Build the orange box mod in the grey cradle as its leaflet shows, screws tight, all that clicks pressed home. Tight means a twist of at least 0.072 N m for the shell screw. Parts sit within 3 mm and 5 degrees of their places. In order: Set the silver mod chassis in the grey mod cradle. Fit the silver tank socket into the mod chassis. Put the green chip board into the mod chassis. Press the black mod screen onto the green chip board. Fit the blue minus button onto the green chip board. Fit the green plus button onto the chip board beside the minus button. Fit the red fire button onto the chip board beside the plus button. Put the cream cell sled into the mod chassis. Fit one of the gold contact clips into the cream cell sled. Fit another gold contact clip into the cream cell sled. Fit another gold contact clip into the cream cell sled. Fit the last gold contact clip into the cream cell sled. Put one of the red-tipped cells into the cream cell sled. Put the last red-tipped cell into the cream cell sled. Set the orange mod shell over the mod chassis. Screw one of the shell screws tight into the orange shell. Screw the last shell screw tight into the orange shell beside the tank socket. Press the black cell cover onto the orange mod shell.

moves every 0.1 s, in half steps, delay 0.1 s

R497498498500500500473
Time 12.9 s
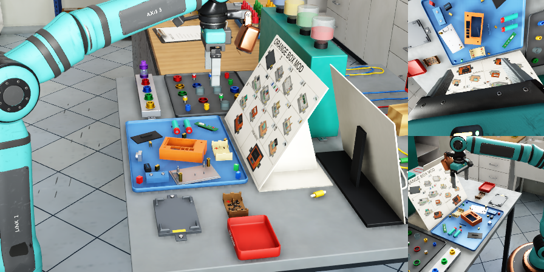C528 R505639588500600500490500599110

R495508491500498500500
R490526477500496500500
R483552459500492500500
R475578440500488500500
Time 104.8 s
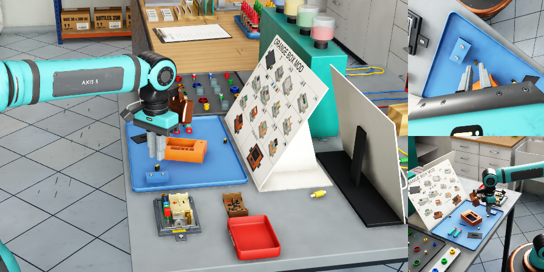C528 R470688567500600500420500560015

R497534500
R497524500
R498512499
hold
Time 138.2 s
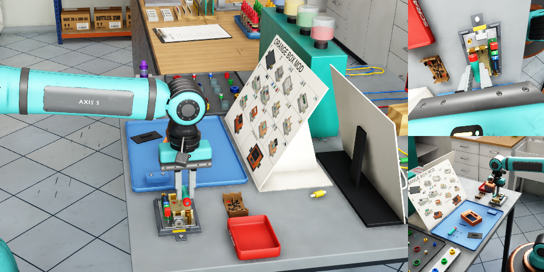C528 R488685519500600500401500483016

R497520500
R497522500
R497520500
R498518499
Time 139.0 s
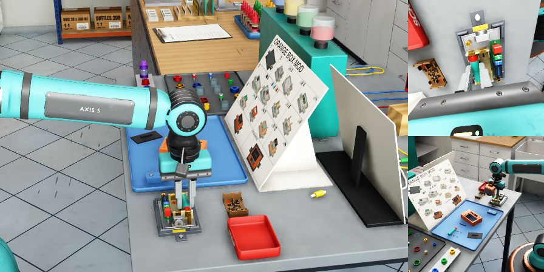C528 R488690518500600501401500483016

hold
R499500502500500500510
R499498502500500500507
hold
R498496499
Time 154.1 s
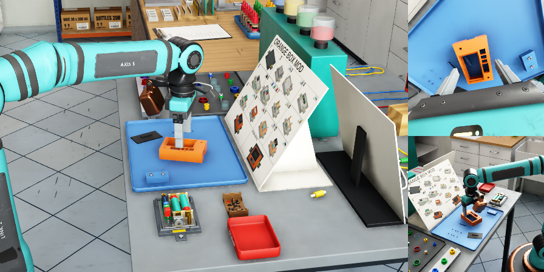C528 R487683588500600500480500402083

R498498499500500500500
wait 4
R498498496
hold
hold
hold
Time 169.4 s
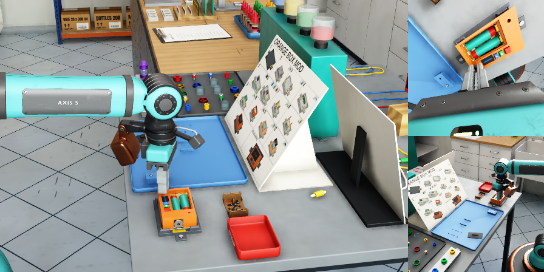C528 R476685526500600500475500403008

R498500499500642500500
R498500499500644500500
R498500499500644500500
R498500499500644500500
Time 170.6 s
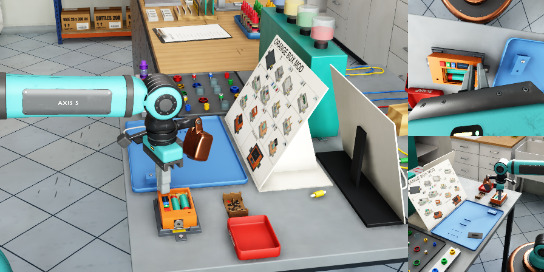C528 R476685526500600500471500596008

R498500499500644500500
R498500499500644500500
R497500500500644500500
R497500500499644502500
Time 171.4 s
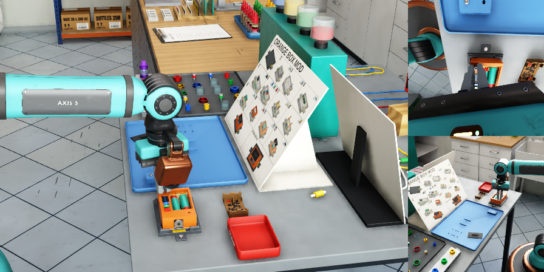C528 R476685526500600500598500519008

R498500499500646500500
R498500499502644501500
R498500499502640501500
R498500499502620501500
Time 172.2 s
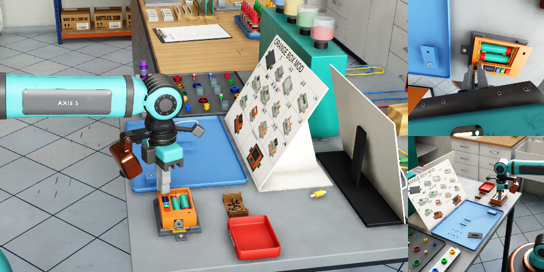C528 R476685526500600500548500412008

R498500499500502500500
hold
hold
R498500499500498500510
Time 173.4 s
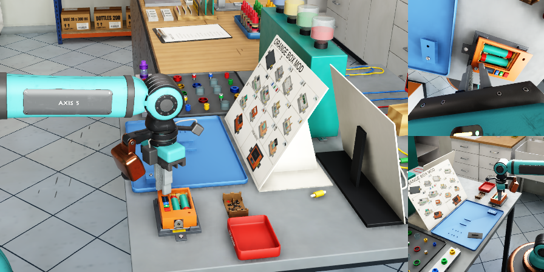C528 R476685526500600500572500431015

R498498499501360498500
R497498500498356499500
R497498500498356499500
R497498500498356499500
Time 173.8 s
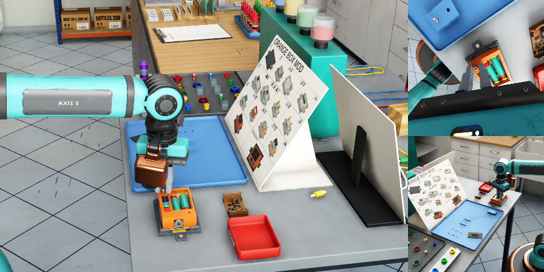C528 R476685526500600500600500495015

R497498500500356500500
R497498500500356500500
R497498500501356498500
R498498499501356498500
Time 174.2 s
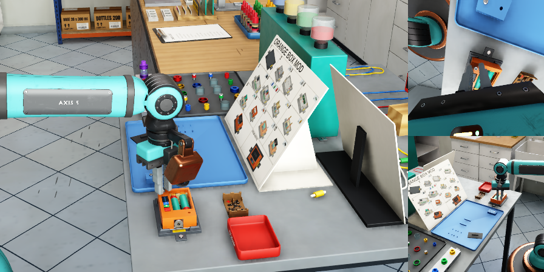C528 R476685526500600500563501578015

R498498499501356498500
R498498499500356500500
R497498500500354500500
R497498500500354500500
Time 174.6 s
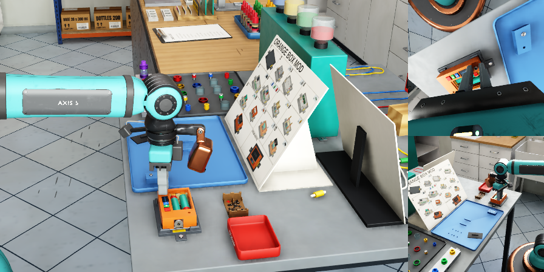C528 R476685526500600500484500599015

R497498500500356500500
R498498499501356498500
R498498499501356498500
R498498499500356500500
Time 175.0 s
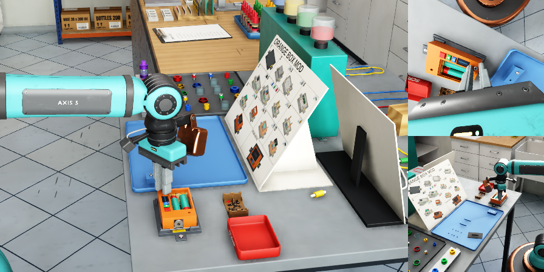C528 R476685526500600500416500554015

R498500499500356500500
R498500499500356500500
R498498499500356500500
R497498500500356500500
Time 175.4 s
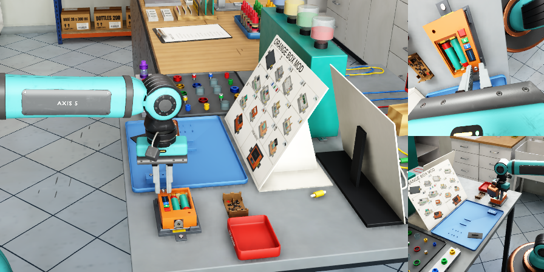C528 R476685526501600500403501474015

R499498502500354500500
R500498500500354500500
R500498500500356500500
R498498499500368500500
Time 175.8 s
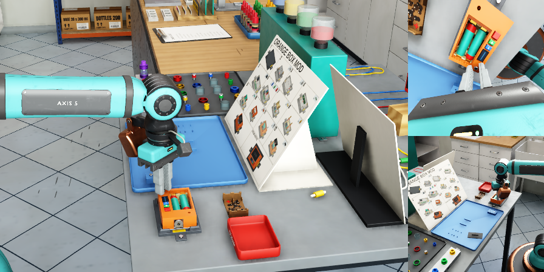C528 R476685526500600500446501416015

R497498500500390500500
R497498500500424500485
R498498499498458499500
R498498499
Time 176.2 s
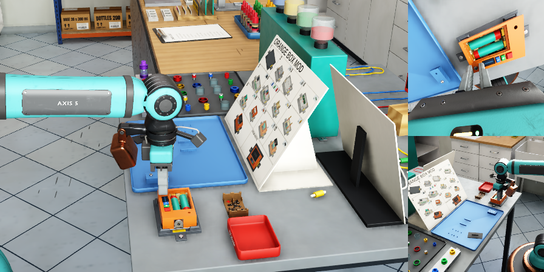C528 R476685526500600501503501400008

hold
R498498499500500500500
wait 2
R498498499500524500500
R498500499500550500500
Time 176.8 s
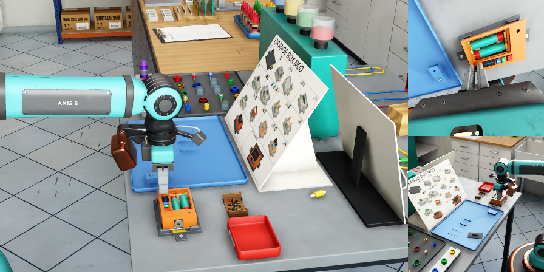C528 R476685526500600500506500400008

R498500499500588500500
R498500499500616500500
R498500499500636500500
R498500499500642500500
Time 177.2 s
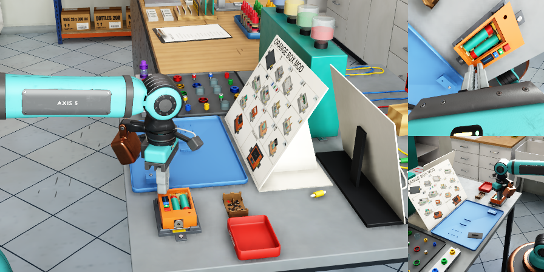C528 R476685526500600500457500410008

R498500499500644500500
R498500499500644500500
R498500499500646500500
R498500499500646500500
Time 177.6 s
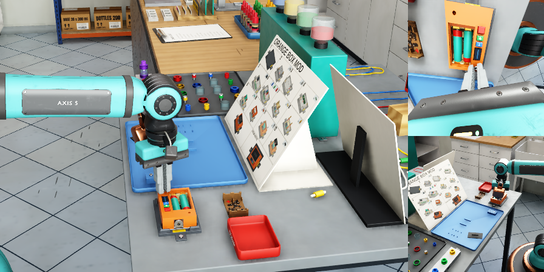C528 R476685526500600500405500470008

R498500499500646500500
R497500500500644500500
R497500500500644500500
R497500500500644500500
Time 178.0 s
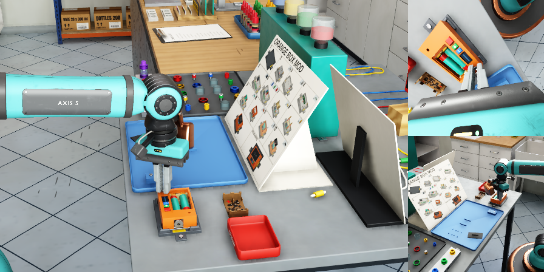C528 R476685526500600500409500542008

R497500500500646500500
R497500500500646500500
R497500500500644500500
R497500500500644500500
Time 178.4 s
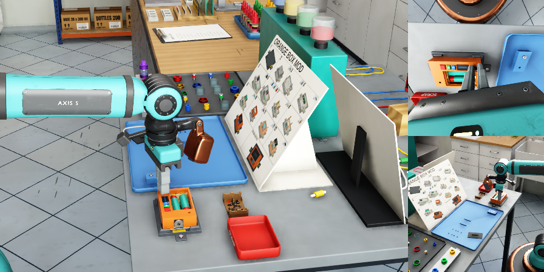C528 R476685526500600500481500598008

R497500500500644500500
R497500500500644500500
R497500500500644500500
R497500500500644500500
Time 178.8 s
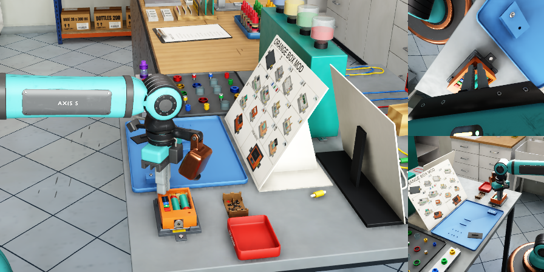C528 R476685526500600500552500586008

R497500500500644500500
R498500499500644500500
R498500499502646501500
R498500499502646501500
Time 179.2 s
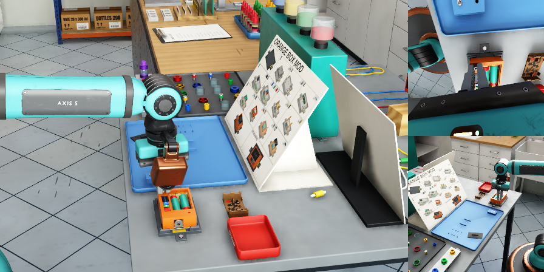C528 R476685526500600500598500519008

R498500499502644501500
R498500499499640502500
R498500499499620502500
R500500500499596502500
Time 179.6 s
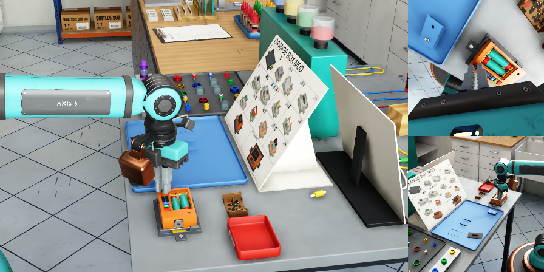C528 R476685526500600500574500433008

R500500500500558500500
R500500500500530500500
hold
hold
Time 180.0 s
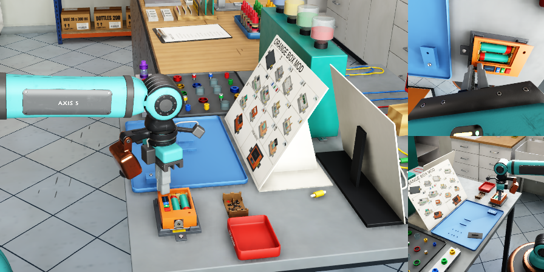C528 R476685526500600500547500412008

hold
hold
R498500499500498500510
R498500499500498500507
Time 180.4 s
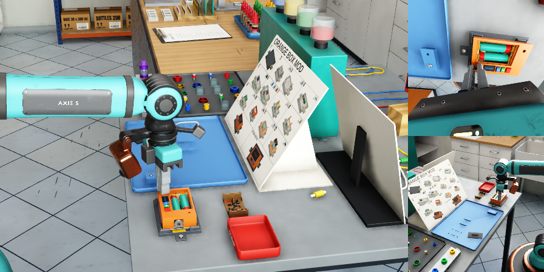C528 R476685526500600500546500411017

R498498499
hold
R497496500501488498500
R499498502501466498500
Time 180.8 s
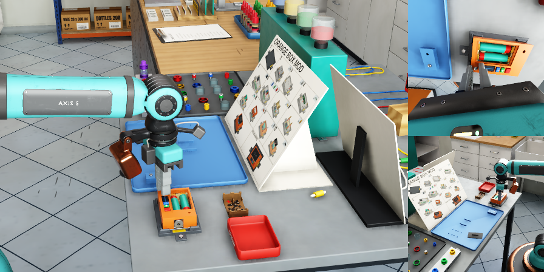C528 R476685526500600500547500412015

R497498500500432500500
R497498500500398500500
R498498499500372500500
R500498500500360500500
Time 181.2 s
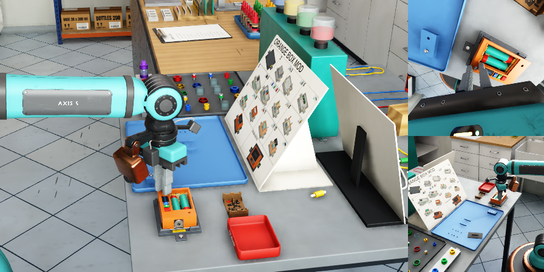C528 R476685526500600500584500446015

R500498500500356500500
R497498500500356500500
R497498500501356498500
R497498500501356498500
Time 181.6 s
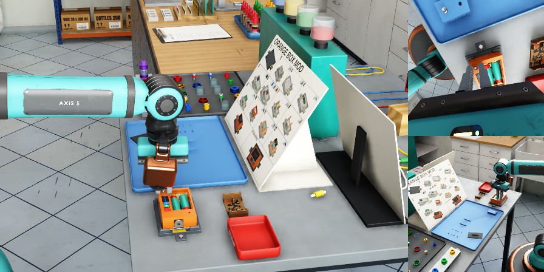C528 R476685526499600500597501526015

R497498500501356498500
R497498500498356499500
R497498500498354499500
R498498499501354498500
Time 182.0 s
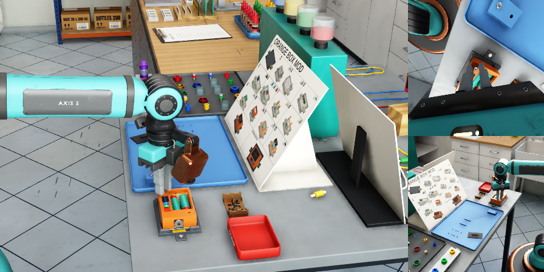C528 R476685526500600500555500584015

R498498499501356498500
R498498499500356500500
R497498500500356500500
R497498500500356500500
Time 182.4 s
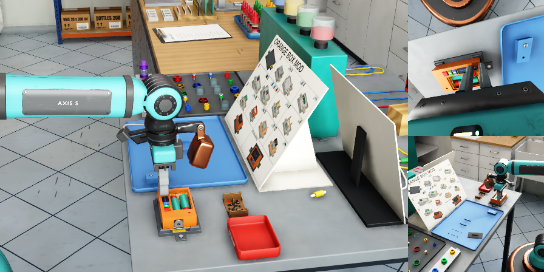C528 R476685526500600500474500597015

R498498499500356500500
R498498499500356500500
R498498499500356500500
R498498499502354501500
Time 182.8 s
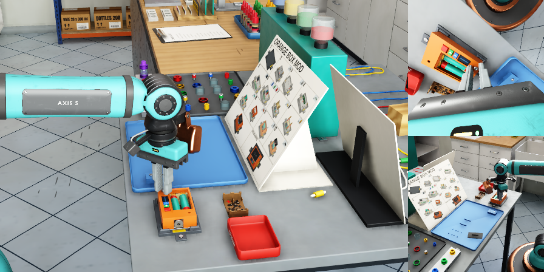C528 R476685526500600499407501536015

R498498499502354501500
R498498499500356500500
R497498500500356500500
R497498500500356500500
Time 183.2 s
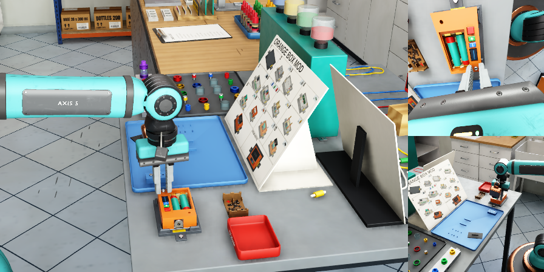C528 R476685526500600500407500464015

R499498502500356500500
R500498500500356500500
R500498500500368500500
R498498499500390500500
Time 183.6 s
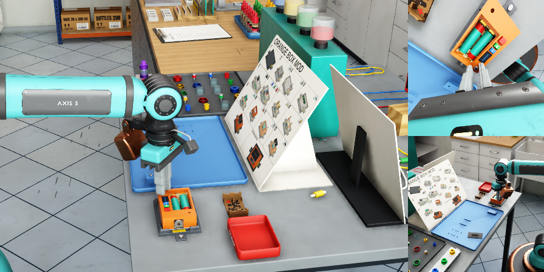C528 R476685526500600500473500404015

R497498500500424500485
R497498500500458500500
hold
hold
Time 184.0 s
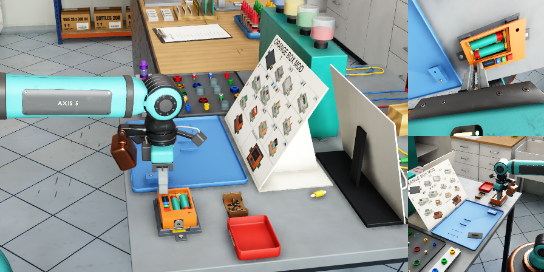C528 R476685526500600500506500400008

hold
hold
R498500499500524500500
R498500499500550500500
R498500499500588500500
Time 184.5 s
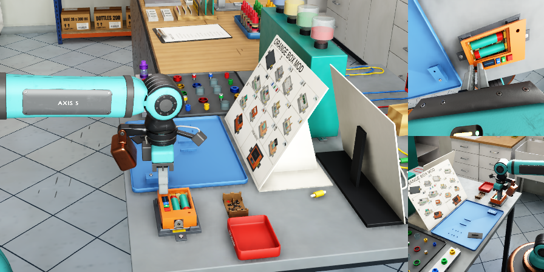C528 R476685526500600500504500400007

R498500499500616500500
R498500499500634500500
R497500500500642500500
R497500500500644500500
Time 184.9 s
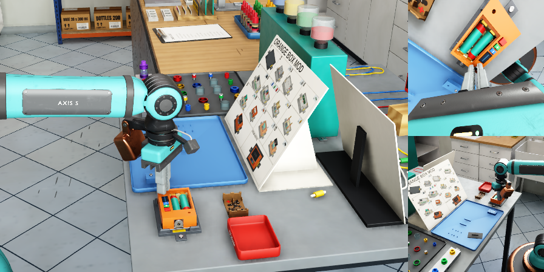C528 R476685526500600500439500420007

R497500500500644500500
R497500500500644500500
R497500500500644500500
R497500500500644500500
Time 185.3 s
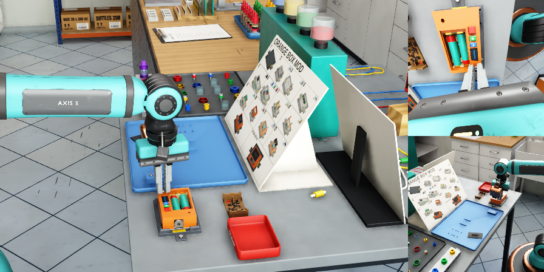C528 R476685526500600500400500492007

R497500500500644500500
R497500500500644500500
R497500500500644500500
R499500502500646500500
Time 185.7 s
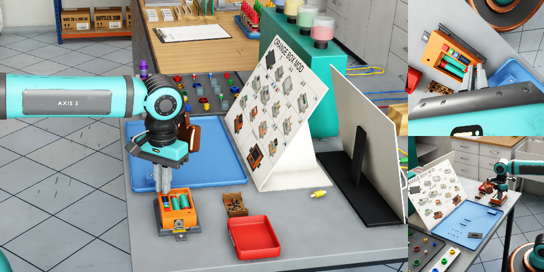C528 R476685526500600500420500560007

R499500502500646500500
R500500500500644500500
R500500500500644500500
R498500499500644500500
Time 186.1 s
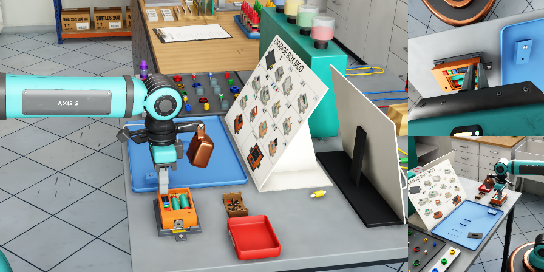C528 R476685526500600500492500600007

R498500499499644502500
R498500499499644502500
R498500499499644502500
R498500499499646502500
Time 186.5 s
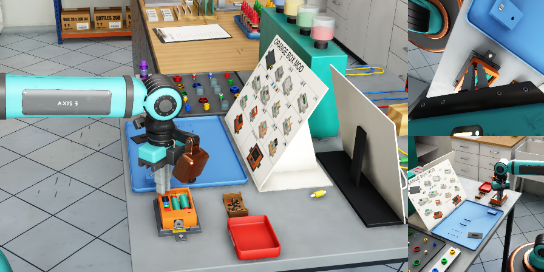C528 R476685526500600501568500573007

R498500499499646502500
R498500499499644502500
R498500499499644502500
R498500499499644502500
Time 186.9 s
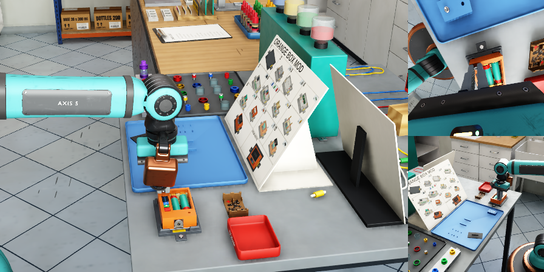C528 R476685526500600501600500498007

R498500499500640500500
R498500499500622500500
R498500499500596500500
R498500499500558500500
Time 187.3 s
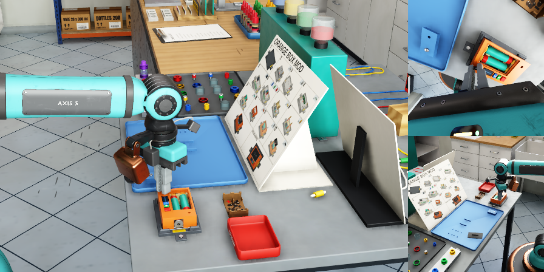C528 R476685526500600500563500422007

R498500499500528500500
hold
hold
hold
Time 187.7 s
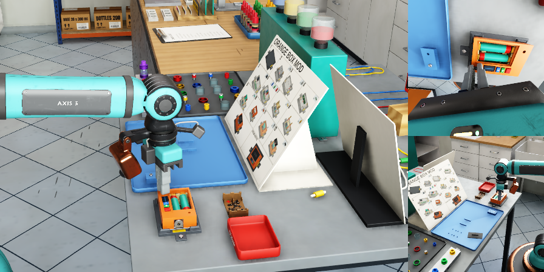C528 R476685526500600500547500412007

R498500499500500500510
R498498499500496500507
R498500499500476500500
R497498500500450500500
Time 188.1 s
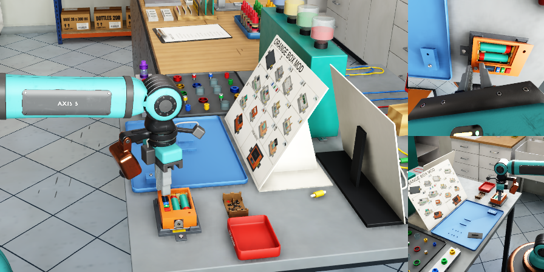C528 R476685526500600500550500413014

R497498500500412500500
R497498500500384500500
R499498502500364500500
R499498502500358500500
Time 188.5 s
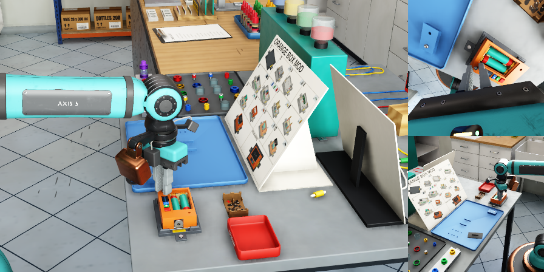C528 R476685526500600500584500446014

R497498500500356500500
R498498499498356499500
R498498499500356497500
R498498499501356498500
